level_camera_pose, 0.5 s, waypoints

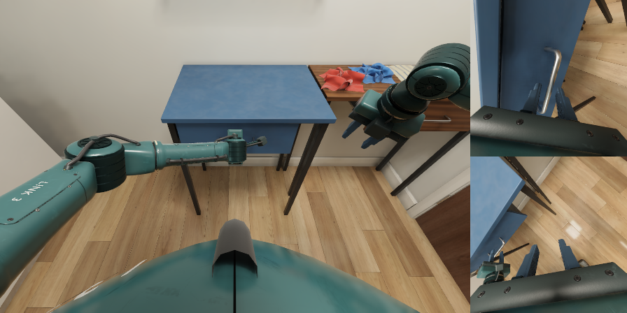R 300 326 354, 0 94 34, 82 19 -54, 40. L 1 510 520, 1 64 77, 1 77 -64, 30. Base. Head 0 48. Camera 593, 0 74 67, 100 0 0
R575582339500594534582519446040 L500628380501564577501577436030 B500500500 E500500

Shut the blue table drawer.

L497618368501565576501576435030
